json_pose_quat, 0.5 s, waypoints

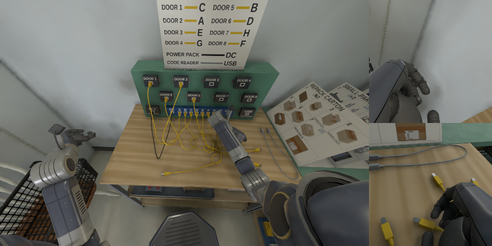R 486 -389 42, 34 -33 -88, -73 -69 -2, 11, tips 17 28 106, 17 65 108, 7 43 74, -10 40 66, -21 39 60. L 511 350 221, 79 -31 -53, -38 -93 -3, 15, tips 17 -26 107, 17 -68 108, 7 -44 74, -10 -40 66, -21 -39 59. Base. Head -9 48. Camera 112 -13 648, 66 -11 -74, -16 -99 0
{"right": {"position": [0.486, -0.389, 0.042], "rotation": [0.088, 0.888, -0.387, 0.232], "gripper": 0.011, "thumb": [0.017, 0.028, 0.106], "index": [0.017, 0.065, 0.108], "middle": [0.007, 0.043, 0.074], "ring": [-0.010, 0.040, 0.066], "little": [-0.021, 0.039, 0.060]}, "left": {"position": [0.511, 0.350, 0.221], "rotation": [0.081, 0.855, -0.175, 0.481], "gripper": 0.015, "thumb": [0.017, -0.026, 0.107], "index": [0.017, -0.068, 0.108], "middle": [0.007, -0.044, 0.074], "ring": [-0.010, -0.040, 0.066], "little": [-0.021, -0.039, 0.059]}, "base": [0.000, 0.000, 0.000], "head": [-0.164, 0.834]}

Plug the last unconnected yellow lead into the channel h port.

{"right": {"position": [0.475, -0.401, 0.006], "rotation": [0.088, 0.889, -0.389, 0.225], "ring": [-0.010, 0.040, 0.067], "little": [-0.020, 0.039, 0.059]}, "left": {"position": [0.510, 0.350, 0.222], "thumb": [0.017, -0.026, 0.106], "ring": [-0.010, -0.040, 0.065]}, "head": [-0.167, 0.834]}
